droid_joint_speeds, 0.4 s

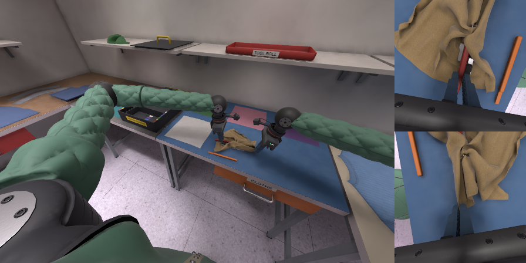R joints 82 43 -89 118 87 -75 -21, 660 -60 802, -2 25 -97, 100 9 0, 2. L joints 85 49 -94 118 87 -74 -18, 673 129 791, 1 -20 -98, -100 -5 0, 10. Torso joints 533. Base. Camera 140 35 1300, 69 31 -66, 41 -91 0

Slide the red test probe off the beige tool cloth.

[0.00, 0.00, 0.00, 0.00, 0.00, 0.00, 0.00, 1.00, 0.00, 0.00, 0.00, 0.00, 0.00, 0.00, 0.00, 1.00, 0.000, 0.000, 0.000, 0.000]
